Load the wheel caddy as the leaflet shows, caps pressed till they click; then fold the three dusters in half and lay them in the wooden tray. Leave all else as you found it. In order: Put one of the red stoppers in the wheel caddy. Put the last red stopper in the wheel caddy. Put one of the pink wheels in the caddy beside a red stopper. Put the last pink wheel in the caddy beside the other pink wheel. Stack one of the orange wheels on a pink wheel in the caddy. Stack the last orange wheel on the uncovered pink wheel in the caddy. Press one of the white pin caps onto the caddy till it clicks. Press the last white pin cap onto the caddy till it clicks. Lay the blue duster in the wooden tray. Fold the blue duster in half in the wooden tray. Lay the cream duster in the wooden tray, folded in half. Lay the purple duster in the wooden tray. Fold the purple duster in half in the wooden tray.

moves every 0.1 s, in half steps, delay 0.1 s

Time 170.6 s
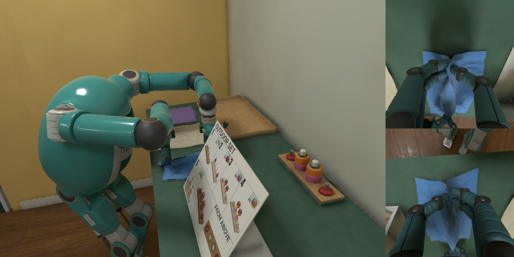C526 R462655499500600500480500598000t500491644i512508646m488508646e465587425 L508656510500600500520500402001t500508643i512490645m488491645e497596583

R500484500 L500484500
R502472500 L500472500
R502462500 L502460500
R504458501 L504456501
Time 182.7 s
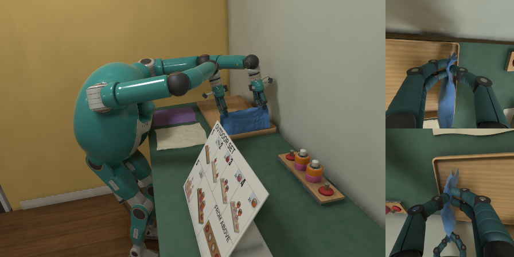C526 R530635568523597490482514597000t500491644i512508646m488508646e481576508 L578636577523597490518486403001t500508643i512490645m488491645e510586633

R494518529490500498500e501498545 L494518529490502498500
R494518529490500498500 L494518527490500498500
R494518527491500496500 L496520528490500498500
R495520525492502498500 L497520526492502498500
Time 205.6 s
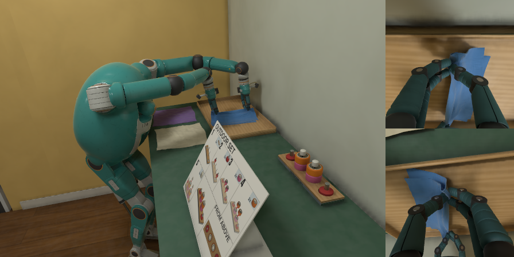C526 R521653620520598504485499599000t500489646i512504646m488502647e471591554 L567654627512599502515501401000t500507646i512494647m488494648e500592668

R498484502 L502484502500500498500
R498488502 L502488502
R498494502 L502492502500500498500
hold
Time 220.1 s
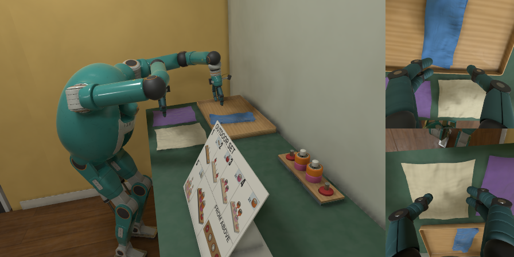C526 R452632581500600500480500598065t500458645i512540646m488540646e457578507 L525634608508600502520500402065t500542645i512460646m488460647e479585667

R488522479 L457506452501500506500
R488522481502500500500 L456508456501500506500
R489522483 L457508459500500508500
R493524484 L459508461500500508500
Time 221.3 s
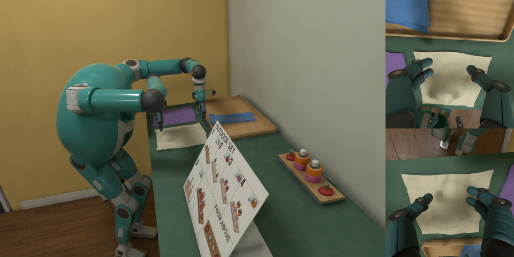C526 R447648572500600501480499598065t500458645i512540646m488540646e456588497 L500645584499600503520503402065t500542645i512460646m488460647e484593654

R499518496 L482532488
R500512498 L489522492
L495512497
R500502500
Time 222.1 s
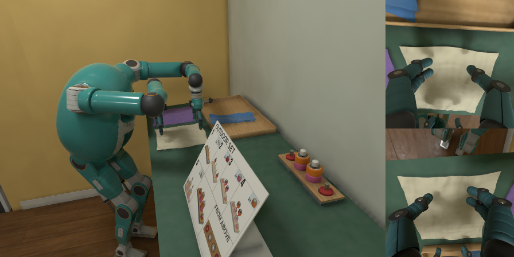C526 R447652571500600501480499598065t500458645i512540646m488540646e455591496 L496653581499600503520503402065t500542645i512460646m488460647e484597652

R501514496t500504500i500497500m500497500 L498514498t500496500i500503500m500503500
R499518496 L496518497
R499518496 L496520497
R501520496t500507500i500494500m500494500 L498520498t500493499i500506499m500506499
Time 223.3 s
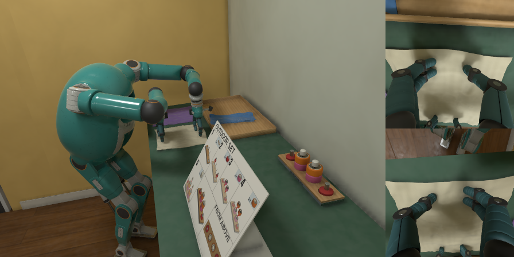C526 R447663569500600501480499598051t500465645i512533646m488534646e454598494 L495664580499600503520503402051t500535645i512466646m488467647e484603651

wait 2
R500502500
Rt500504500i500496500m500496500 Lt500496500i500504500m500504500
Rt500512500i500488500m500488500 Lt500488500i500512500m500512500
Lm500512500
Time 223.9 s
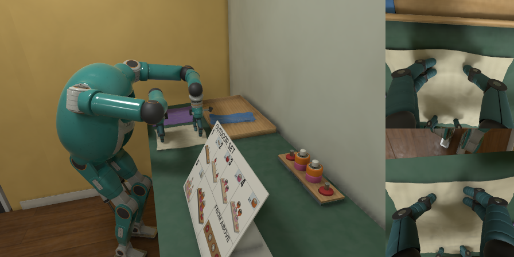C526 R447664569500600501480499598051t500465645i512533646m488533646e454598495 L495665580499600503520503402051t500534645i512467646m488467647e484603651

Rt500506500i500496500m500497500 Lt500498500i500501500m500501500
R500504500t500507498i500495499m500496499 Lt500491498i500505499m500506499
Rt500514496i500490498m500491498 Lt500485495i500510497m500510497
Rt500518494i500486496m500487496 Lt500497500i500503500m500504500
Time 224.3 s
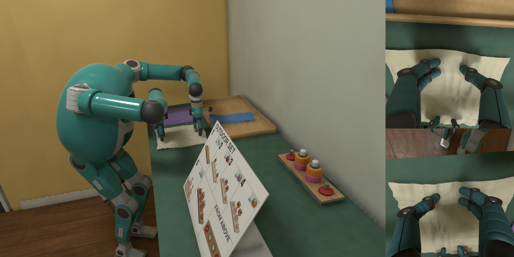C526 R447664569500600501480499598035t500473646i512526647m488524646e454598495 L495665579499600502520502402036t500528646i512475646m488475647e484603651

Ri500487497m500489497 Lt500499500i500501500m500502500
Rt500509497i500489497m500491498 Lt500496500i500504500m500504500
Rt500503500i500496500m500496500 Lt500503502i500499501m500498501
Rt500499502i500500501m500500501
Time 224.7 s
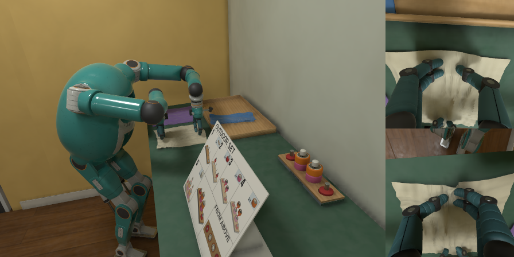C526 R447664569500600501480499598006t500489640i512513643m488512643e454599494 L495665580499600503520503402022t500520644i512480645m488481646e484603651

Rt500497503i500502502m500502502
Rt500496503i500502502m500503502
Rt500496502i500502502 Lt500504501
Rm500502501 Lt500504501
Ri500502501m500501501 Lt500505501
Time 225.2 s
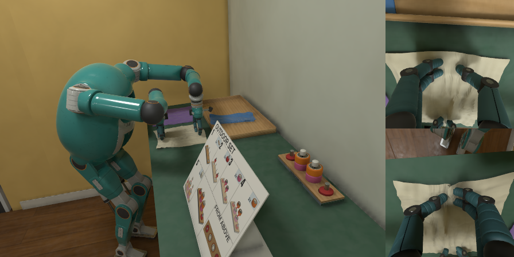C526 R447664569500600501480499598009t500487643i512512645m488513645e454599494 L495665580499600503520503402024t500520645i512479646m488480647e484603651

Rt500497501m500501501 L498496502498500500500
Rt500497502i500503501m500501501 L497492504496500499500t500510501i500495500m500495500
L497492504i500494500m500493500
L497496504t500503500m500495500
Lt500506499i500491500m500491500
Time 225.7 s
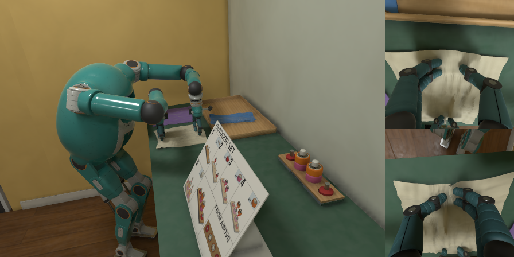C526 R447664569500600501480499598010t500486644i512513645m488514646e454599494 L495664580500600501520501402032t500527646i512477646m488478647e483603653

hold
Lm500494500
Lt500502500
hold
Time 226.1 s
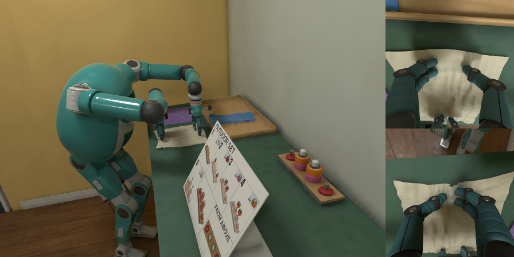C526 R447664569500600501480499598011t500486644i512514646m488514646e454599494 L494663580500600501520501402047t500533645i512469646m488469647e483603653

hold
L500504500
L500508500
L500510500
L502508500
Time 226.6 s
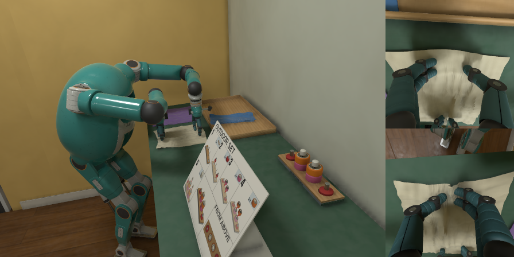C526 R447664569500600501480499598011t500486644i512514646m488514646e454598494 L494664580500600501520501402050t500534645i512467646m488467647e483603653

hold
L500504500
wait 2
Lt500495500i500504500m500505500
Lt500488500i500511500m500512500
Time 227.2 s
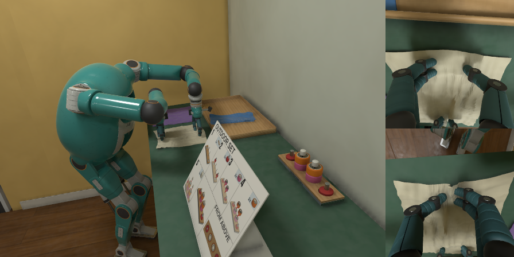C526 R447664569500600501480499598011t500486644i512514646m488514646e454598494 L494665580500600501520501402050t500534645i512467646m488467647e483603653

hold
Lt500496500i500504500m500501500
Lt500494498i500504499m500509498
Lt500488496i500508498m500515497
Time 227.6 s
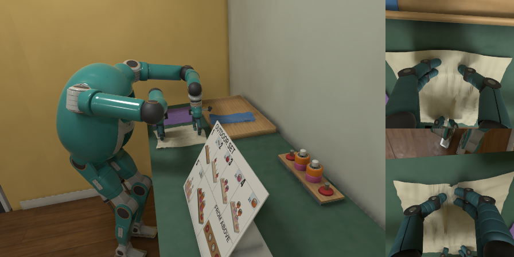C526 R447664569500600501480499598011t500486644i512514646m488514646e454598495 L494665581499600502520502402035t500525645i512476646m488469647e483603653

Lt500484495i500512497m500519496
hold
Lt500491497i500509498m500512497
Lt500510505i500495503m500495503
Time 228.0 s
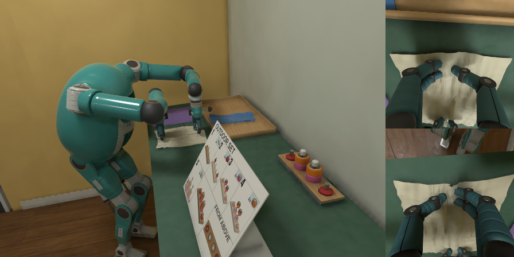C526 R447664569500600501480499598011t500486644i512514646m488514646e454599494 L494665580499600501520501402009t500511641i512485644m488484644e483604653

Lt500512505m500492504
Lm500490504
Li500494502m500492503
R500500500 L500500500t500504501i500494501m500493502
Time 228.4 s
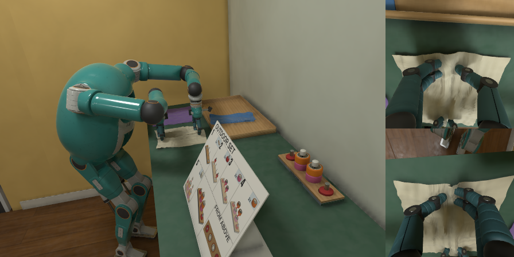C526 R447664569500600501480499598011t500486644i512514646m488514646e454598494 L494665580500600501520501402019t500519645i512483646m488482646e483604653

Lm500493502
Lt500501500i500495501
hold
Lm500495501
hold
L500504502498500500500
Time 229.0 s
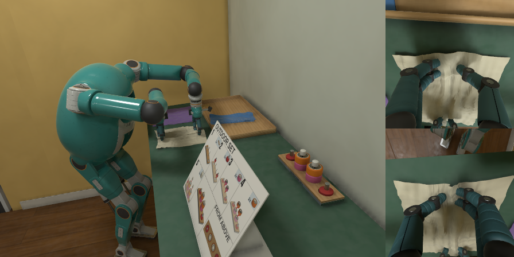C526 R447664569500600501480499598012t500485645i512515646m488514646e454598495 L494665580500600501520501402025t500521645i512479647m488479647e483603652

Li500499500m500496500
L500506500498500500500m500497500
L501506494i500499501
L502504490
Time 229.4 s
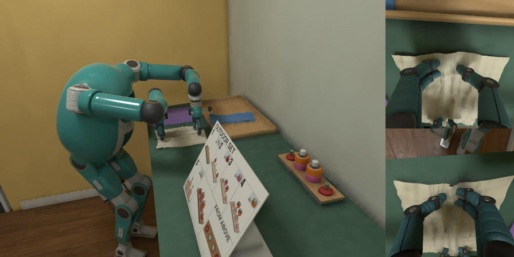C526 R447664569500600501480499598013t500485645i512515646m488514646e454598495 L494665580500600500520500402026t500521645i512479646m488478647e483604653

L503504486m500499501
L503506484i500502500m500501500
L503506484i500505500m500503500
L503506486i500509499m500504499
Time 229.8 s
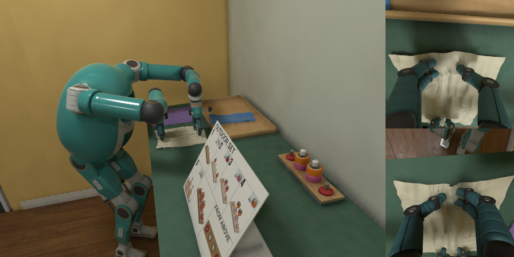C526 R446664569500600501480499598013t500485645i512515646m488514646e454598495 L495664578500600501520501402030t500521645i512472648m488476647e484604651

L503508486i500512498
Li500514498m500504499
L502508492502500500500i500515497
L501508494504500501500i500515497m500503499
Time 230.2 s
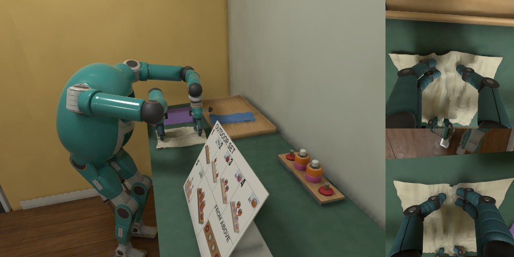C526 R446664569500600501480499598013t500485645i512515646m488514646e454598495 L495664577500600501520501402029t500521645i512473648m488479647e484604649

Li500513497
Lt500501501m500501500
Li500499500m500499500
Li500494502m500499501
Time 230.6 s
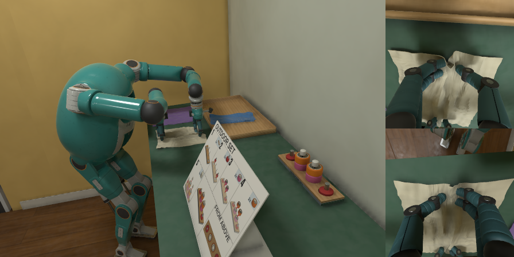C526 R447664569500600501480499598013t500485645i512515646m488514646e454598495 L495665576500600503520503402018t500519645i512488645m488481646e484604647

Lt500503502i500493502
Li500494501
hold
Lt500504501i500496500
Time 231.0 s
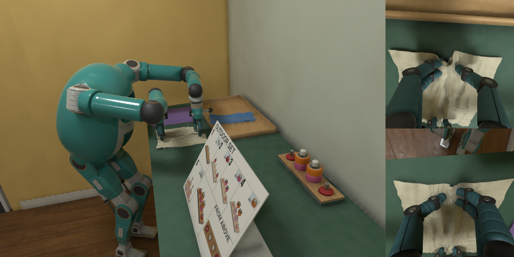C526 R446664569500600501480499598013t500485645i512515646m488514646e454598495 L495665576500600503520503402021t500519645i512482646m488480647e484604647

hold
Rt500502500i500498500m500498500 Lt500496501i500504501m500505500
Rt500506498i500494499m500495499 Li500504501
Rt500511496i500491497m500491497 Lt500495500m500506500
Rt500511496i500491497m500491497 Lt500493500i500506500m500506500
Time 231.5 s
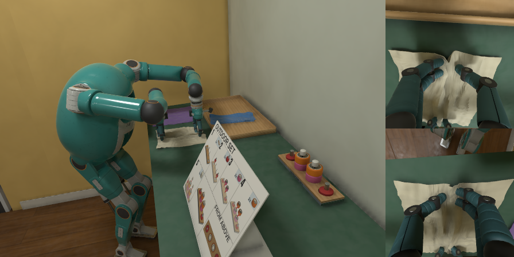C526 R447664569500600501480499598012t500485645i512515646m488514646e454598495 L495665576500600502520502402020t500519646i512481647m488482647e484604647

Rt500508497i500493498m500493498 Lt500498499i500507499m500506499
Rt500507497i500494498m500494498 Li500507499m500507499
Ri500494498 Li500506500m500506500
Ri500494498m500493498 Li500505500m500505500
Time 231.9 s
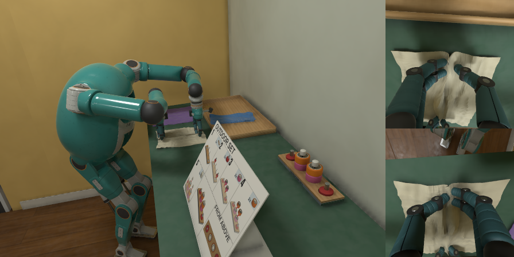C526 R447664569500600501480499598000t500491643i512509645m488509645e454598494 L495665575500600502520502402012t500517646i512488647m488488647e484604647

Li500505500m500506500
Lt500499500i500506500m500506500
Rt500508497i500494498 Li500506500m500501500
Li500506500
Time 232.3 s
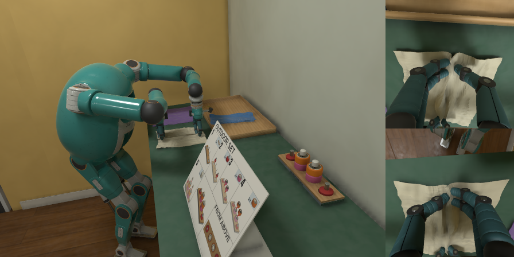C526 R446664569500600501480499598000t500491643i512508645m488508645e454598495 L495665576500600503520503402007t500517646i512492647m488492647e484604648

Lt500498500i500503499m500503499
Rm500493497 Lt500493498i500507497m500506498
Rt500509496i500494498 Lt500489496i500510495m500510496
Lt500487494i500513494m500511495
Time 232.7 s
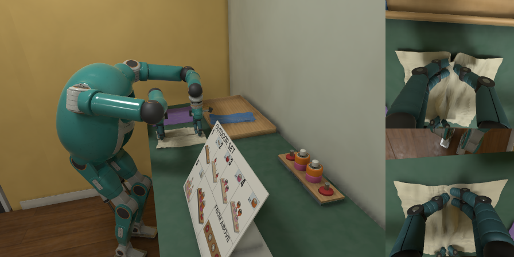C526 R446664569500600501480499598000t500491644i512508645m488508645e454598495 L495665576500600503520503402004t500515646i512493648m488494647e484604647

Lm500511495
hold
hold
hold
R500494500 L500498498
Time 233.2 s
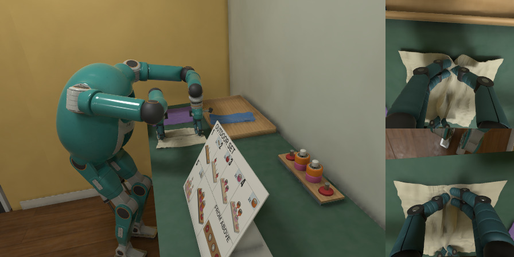C526 R447664569500600501480499598000t500491644i512508645m488508645e454598494 L495665576500600503520503402000t500512644i512498646m488495646e484604647

R500484500 L500488500
R502472500i500494497 L500476502
R500464500 L501464506
R500460500 L500458508498500500500
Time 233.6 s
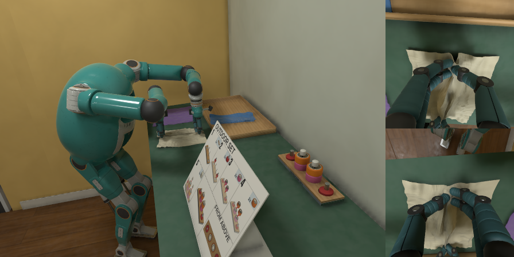C526 R447659569500600501480499598000t500492643i512508645m488508645e454596494 L495661576500600503520503402000t500511644i512498645m488498645e484602648

R500460498 L499458506
R500460500498500500500 L499460506498500502500
R500460500 L501458506498500500500
R500460500 L501460506498500500500
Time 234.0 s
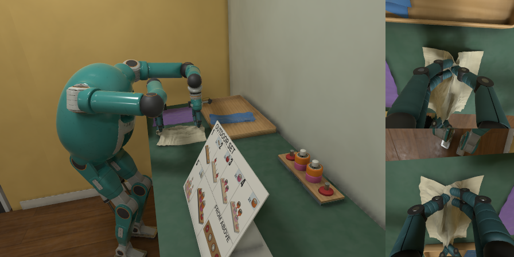C526 R447650569500600500480500598000t500492643i512508645m488508645e455591494 L495652578500600501520501402000t500511644i512498645m488498645e485598650

R500460500 L499460504
R500460500 L499460504498500500500
R500460500 L499458504
R500460500 L499460504
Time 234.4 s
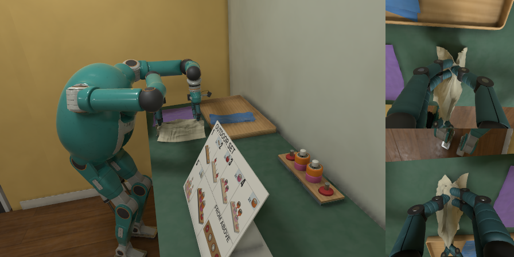C526 R447642569500600500480500598000t500492643i512508645m488508645e455586495 L495643579500600500520500402000t500511644i512498645m488498645e485594652

R500460500 L500458502
R502460498 L500460502
R502458500 L500458502
R500460500498500500500 L500458502
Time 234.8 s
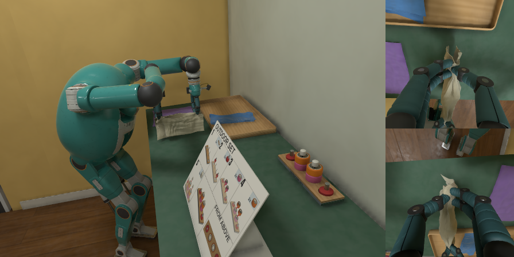C526 R447633569500600500480500598000t500492643i512508645m488508645e455580495 L495634579500600500520500402000t500511644i512498645m488498645e485589652

R500460500 L500460502e500466500
R500464500 L500464502e498456502
R500470500 L500470500e498464500
R500480500 L500478500
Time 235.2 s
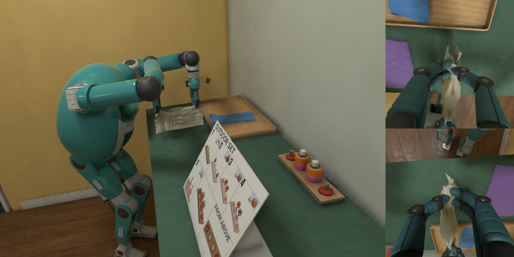C526 R447625569500600500480500598000t500492643i512508645m488508645e454575495 L495627580500600500520500402000t500511644i512498645m488498645e485582652

R500486500 L500488500
L500492500
L500498500
hold
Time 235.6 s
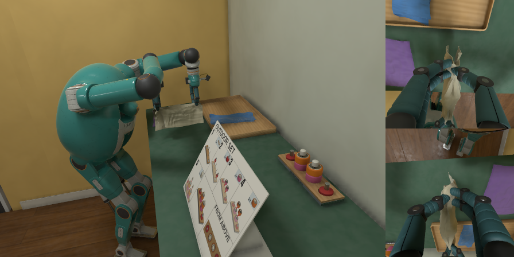C526 R447622569500600500480500598000t500492643i512508645m488508645e454573496 L495623580500600500520500402000t500511644i512498645m488498645e485579652

hold
hold
hold
hold
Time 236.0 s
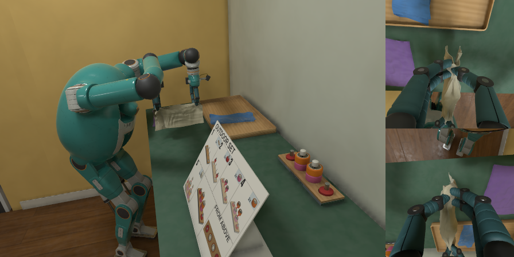C526 R447622569500600500480500598000t500492643i512508645m488508645e454573496 L495623580500600500520500402000t500511644i512498645m488498645e485579652

hold
hold
hold
hold
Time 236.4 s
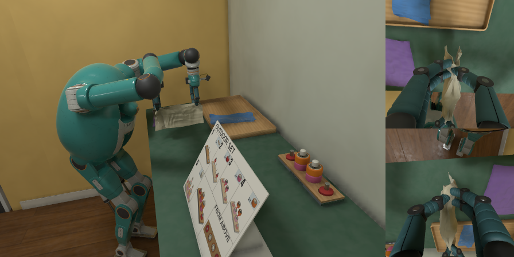C526 R447622569500600500480500598000t500492643i512508645m488508645e454573496 L495623580500600500520500402000t500511644i512498645m488498645e485579652

hold
hold
hold
hold
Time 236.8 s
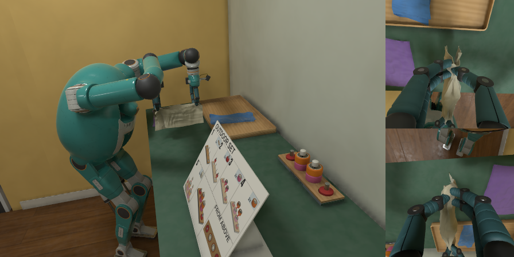C526 R447622569500600500480500598000t500492643i512508645m488508645e454573496 L495623580500600500520500402000t500511644i512498645m488498645e485579652

hold
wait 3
B503498500
B511493500
B524485500
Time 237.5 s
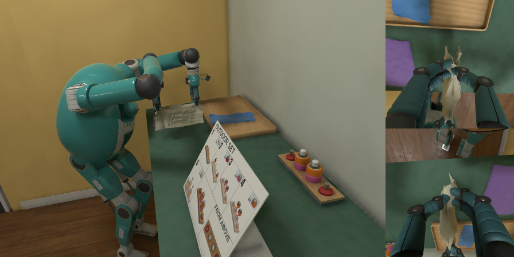C526 R447622569500600499480501598000t500492643i512508645m488508645e455573495 L495623580500600500520499402000t500511644i512498645m488498645e485579651

B537478500
R507502493 B546473500
B549470500
B547471500
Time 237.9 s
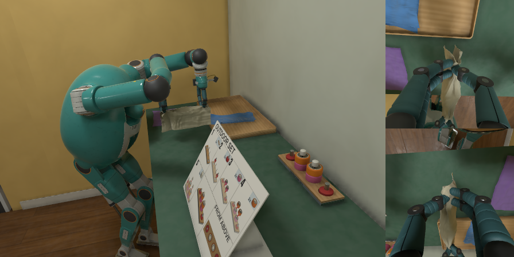C526 R458622557500600499480501598000t500492643i512508645m488508645e466573484 L507623568500600500520499402000t500511644i512498645m488498645e496579640

B541475500
B531481500
B519489500
hold
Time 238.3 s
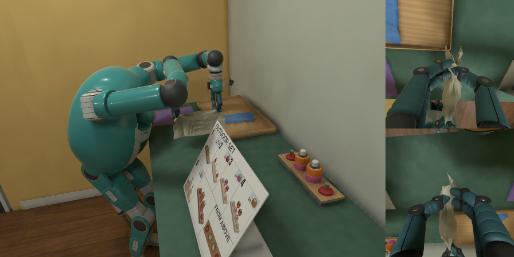C526 R474622541500600500480500598000t500492643i512508645m488508645e481573469 L522624552500600500520500402000t500511644i512498645m488498645e511579625

hold
hold
hold
hold
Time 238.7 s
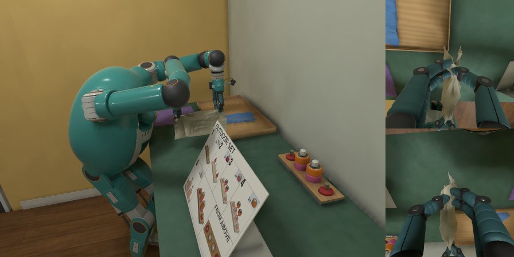C526 R474622541500600500480501598000t500492643i512508645m488508645e482573467 L522623552500600500520499402000t500511644i512498645m488498645e512579624

hold
hold
hold
hold
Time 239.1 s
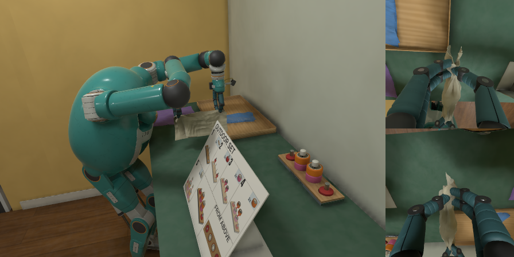C526 R474622541500600500480500598000t500492643i512508645m488508645e482573467 L523623551500600500520500402000t500511644i512498645m488498645e512579623

hold
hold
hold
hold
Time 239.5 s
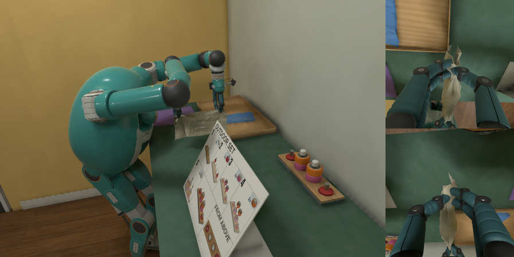C526 R474622541500600500480500598000t500492643i512508645m488508645e482573467 L523623551500600500520500402000t500511644i512498645m488498645e512579623

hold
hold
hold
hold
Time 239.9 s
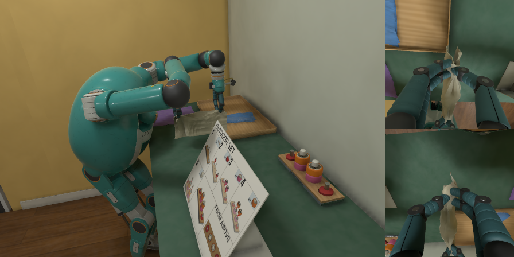C526 R474622541500600500480500598000t500492643i512508645m488508645e482573467 L523623551500600500520500402000t500511644i512498645m488498645e512579623

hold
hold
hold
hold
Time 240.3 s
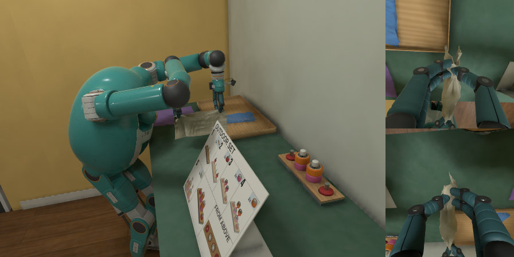C526 R474622541500600500480500598000t500492643i512508645m488508645e482573467 L523623551500600500520500402000t500511644i512498645m488498645e512579623

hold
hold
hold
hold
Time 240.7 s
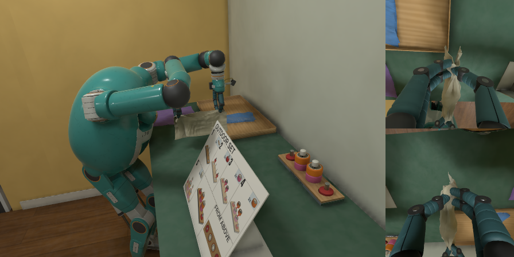C526 R474622541500600500480500598000t500492643i512508645m488508645e482573467 L523623551500600500520500402000t500511644i512498645m488498645e512579623

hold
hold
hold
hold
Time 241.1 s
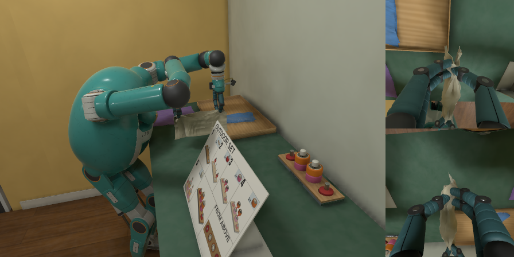C526 R474622541500600500480500598000t500492643i512508645m488508645e482573467 L523623551500600500520500402000t500511644i512498645m488498645e512579623

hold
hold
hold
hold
